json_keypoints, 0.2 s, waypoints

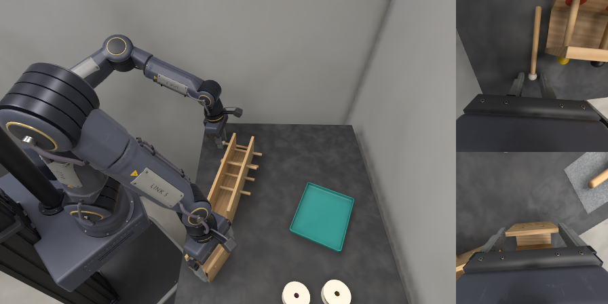R 190 -469 69, 3 -22 -98, -99 -16 0, 110. L 524 -153 14, 6 -12 -99, -89 -45 0, 32. Camera 33 -700 794, 45 48 -75, 69 -72 -4
{"right": {"points": [186.0, -442.8, 186.0, 253.9, -458.5, 68.8, 125.8, -478.7, 69.0]}, "left": {"points": [516.4, -138.3, 132.8, 500.4, -164.8, 13.9, 547.2, -141.1, 13.9]}}

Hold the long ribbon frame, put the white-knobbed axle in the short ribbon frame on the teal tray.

{"right": {"points": [185.8, -443.0, 186.0, 234.2, -461.9, 69.0, 145.7, -475.9, 68.9]}, "left": {"points": [516.1, -138.5, 132.9, 514.3, -157.7, 14.0, 532.6, -148.3, 14.0]}}
